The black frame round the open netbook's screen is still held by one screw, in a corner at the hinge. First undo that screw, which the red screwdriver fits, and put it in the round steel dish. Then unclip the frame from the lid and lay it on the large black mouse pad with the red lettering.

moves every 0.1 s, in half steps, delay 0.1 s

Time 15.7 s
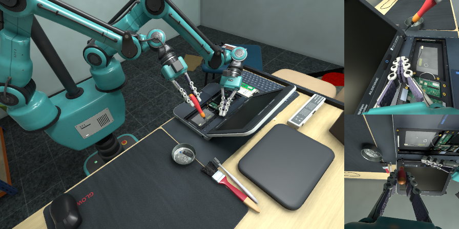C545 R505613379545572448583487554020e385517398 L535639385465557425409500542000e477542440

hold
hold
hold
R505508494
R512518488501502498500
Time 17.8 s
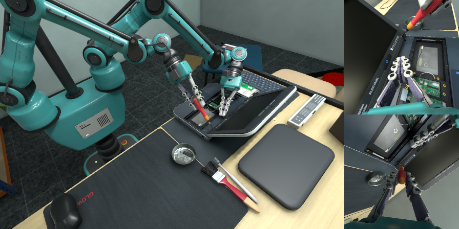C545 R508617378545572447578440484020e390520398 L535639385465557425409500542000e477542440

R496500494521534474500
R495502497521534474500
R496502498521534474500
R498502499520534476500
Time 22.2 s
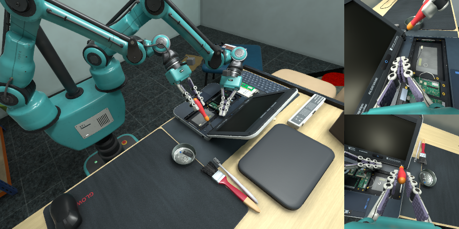C545 R507617378546572447432489427020e390520398 L535639385465557425409500542000e477542440

R500500496441404570500
R499500497457432550500
R499500497478462529500
hold
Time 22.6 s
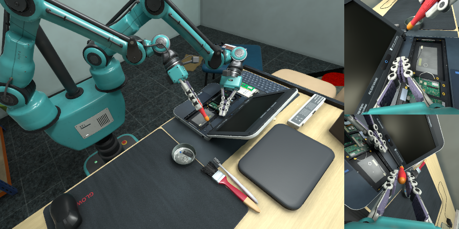C545 R507617378546572447488446416020e390520398 L535639385465557425409500542000e477542440

hold
hold
hold
R497496501
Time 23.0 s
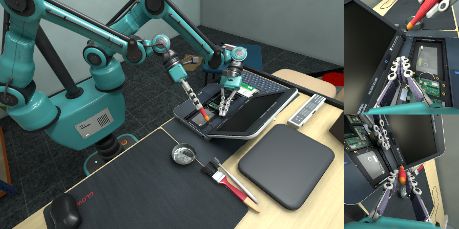C545 R507617378546572447496443418020e390520398 L535639385465557425409500542000e477542440

R494492504504504497500
R493492506522532477500
R493492506542564453500
R494494504558590437500
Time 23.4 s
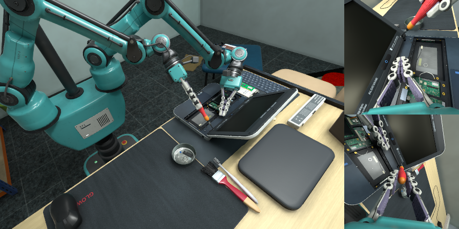C545 R507617378546572448490446417020e389520398 L535639385465557425409500542000e477542440

R496496503564600428500
R496496503565602427500
R496496503566604425500
R499496502566604425500
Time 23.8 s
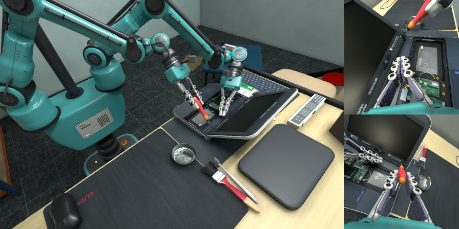C545 R507617379545572448433489426020e389519398 L535639385465557425409500542000e477542440

R499496502566604425500
R499496502566604425500
R499494502568604426500
R497494501568606426500
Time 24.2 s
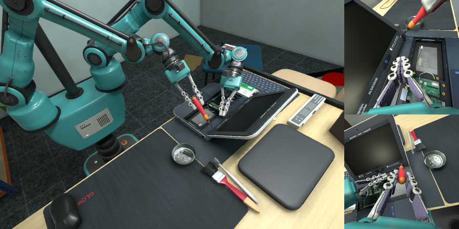C545 R507616379546572448412543482020e389519398 L535639385465557425409500542000e477542440

R497494501568606426500
R498494499566606425500
R500494500566604425500
R500496500566604425500
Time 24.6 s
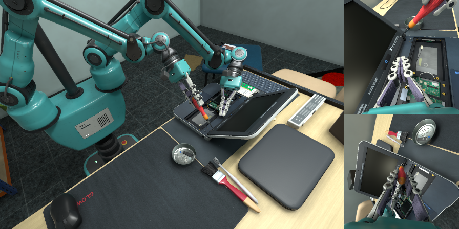C545 R507616379545572448448569550020e389519398 L535639385465557425409500542000e477542440

R500496500566604425500
R499496497566604425500
R499494497568604426500
R497494496569604424500
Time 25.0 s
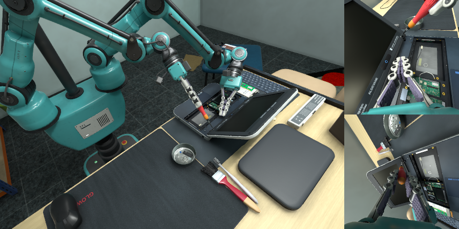C545 R507616379545572448518550585020e389519398 L535639385465557425409500542000e477542440

R496494498569604424500
R496496498566606425500
R496496498566606425500
R497496496566606425500
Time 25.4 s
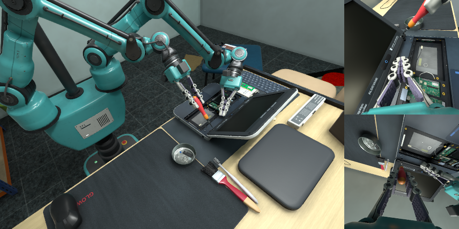C545 R507615379546572448576498565020e389519398 L535639385465557425409500542000e477542440

R496496498564598428500
R496496498546570449500
hold
R496498498510516489500
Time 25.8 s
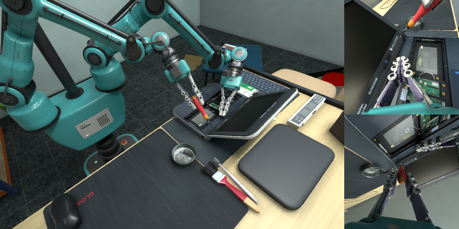C545 R507615378546572448587451508020e388519398 L535639385465557425409500542000e477542440

hold
hold
hold
hold
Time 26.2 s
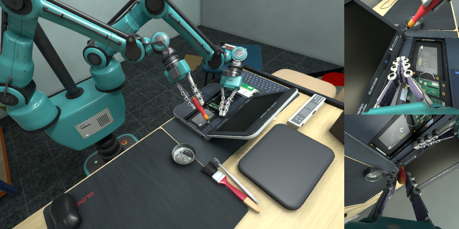C545 R507615378545572448585447500020e388519398 L535639385465557425409500542000e477542440

R504502497
R509508495
R509510495496492505500
R505504498490486511500
R503500499487480514500
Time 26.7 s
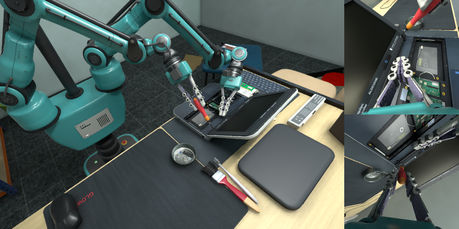C545 R508617378545572448585447501020e390520398 L535639385465557425409500542000e477542440

R502498496486478516500
R501498494486476516500
R498500495484472519500
R495502496470452532500
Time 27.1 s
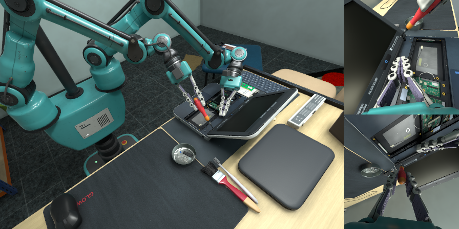C545 R508617378545572448589457517020e390520398 L535639385465557425409500542000e477542440

R496504498455428550500
R499504502444412564500
R503504504438406571500
R503500504436402572500
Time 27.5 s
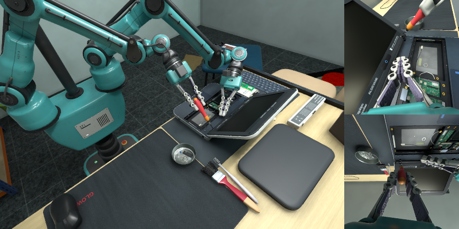C545 R508617378546572448581490558020e390520398 L535639385465557425409500542000e477542440

R504500502438402572500
R503498499438400572500
R502498496438400571500
R500498496438400571500
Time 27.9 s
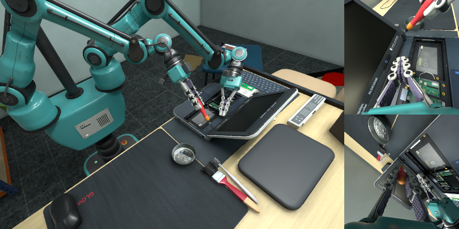C545 R508617378545572447532542585020e391520398 L535639385465557425409500542000e477542440

R497500496437400570500
R496502498437400570500
R496502498437400570500
R496502498436400572500
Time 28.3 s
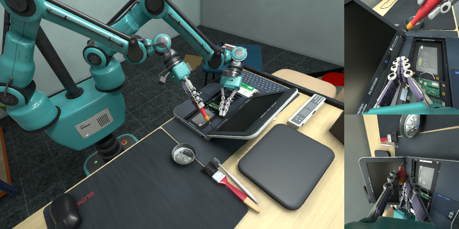C545 R508617378545572448472567569020e390520398 L535639385465557425409500542000e477542440

R498502499436400572500
R498500499436400572500
R499500497438400572500
R499500497438400572500
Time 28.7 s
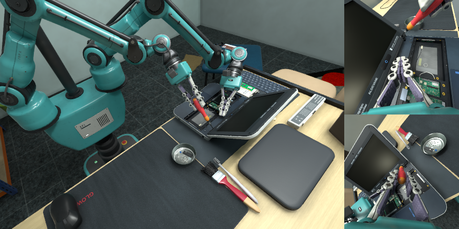C545 R508617378545572447417555504020e390520398 L535639385465557425409500542000e477542440

R497500496438400572500
R497500496438400571500
R497500496438400571500
R499498497438400572500
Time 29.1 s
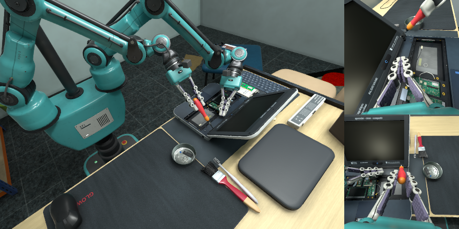C545 R507617378546572448419510442020e390520398 L535639385465557425409500542000e477542440

R500498496438400572500
R500498496438402572500
R500498496440406567500
R499500497458432549500
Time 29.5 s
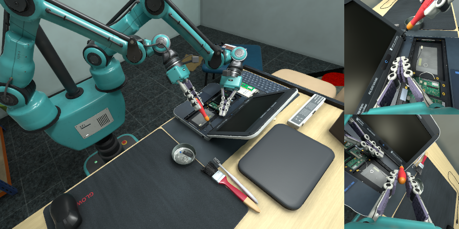C545 R508617378546572448468458415020e390520398 L535639385465557425409500542000e477542440

R499500497476462528500
hold
hold
hold
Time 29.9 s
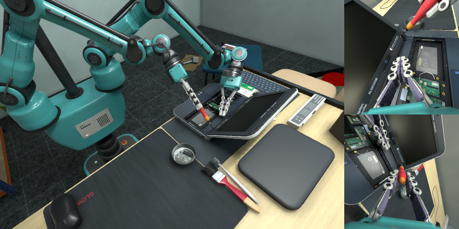C545 R508617378546572448496443418020e390520398 L535639385465557425409500542000e477542440

hold
R496496500
R494492504504506495500
R494492504522534477500
R494492504542566453500
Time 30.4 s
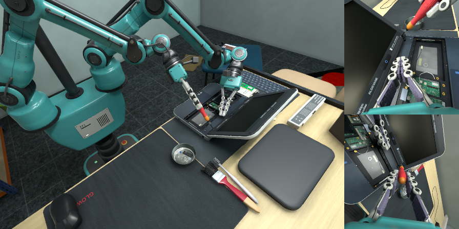C545 R507617378546572448496443418020e390520398 L535639385465557425409500542000e477542440

R494494504556590436500
R495494502564600428500
R496496503565602427500
R499496502566604425500
